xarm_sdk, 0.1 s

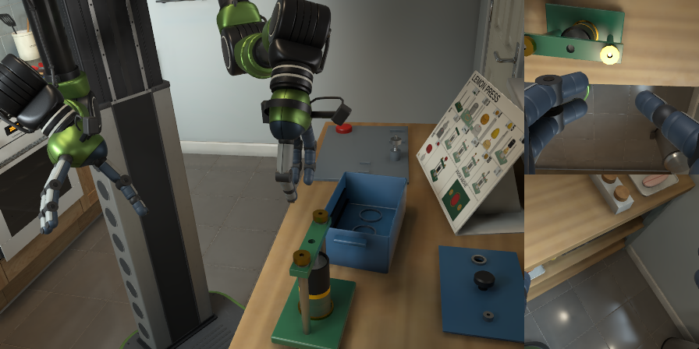R 455 -357 332, 67 -24 -71, 1 -95 32, 126, tips 0 -75 146, 12 74 147, -12 74 147. L 645 -115 339, 1 0 -100, 45 -89 0, 37, tips 0 27 145, 12 -26 146, -12 -26 146. Base. Camera 1102 -579 707, -67 58 -47, 69 72 -9
right.set_servo_cartesian([455.5, -356.9, 332.2, 155.6, -39.0, 16.3])
right.set_gripper_position(850)
right.move_thumb(0.0, -74.9, 145.6)
right.move_index(11.5, 73.7, 146.7)
right.move_middle(-11.5, 73.7, 146.7)
left.set_servo_cartesian([644.9, -115.1, 338.8, 179.8, -0.6, 26.6])
left.set_gripper_position(247)
left.move_thumb(0.0, 27.4, 145.2)
left.move_index(11.5, -26.2, 146.3)
left.move_middle(-11.5, -26.3, 146.4)
base.move(0.0, 0.0, 0.0)

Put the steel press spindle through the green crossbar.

right.set_servo_cartesian([455.3, -356.8, 332.5, 155.6, -39.0, 16.3])
right.move_index(11.5, 73.6, 146.8)
right.move_middle(-11.5, 73.6, 146.8)
left.set_servo_cartesian([643.6, -109.9, 340.9, 179.3, -4.9, 26.7])
left.set_gripper_position(245)
left.move_thumb(0.0, 27.2, 145.3)
left.move_index(11.5, -26.4, 146.2)
left.move_middle(-11.5, -26.1, 146.3)
base.move(0.1, 0.0, 0.0)
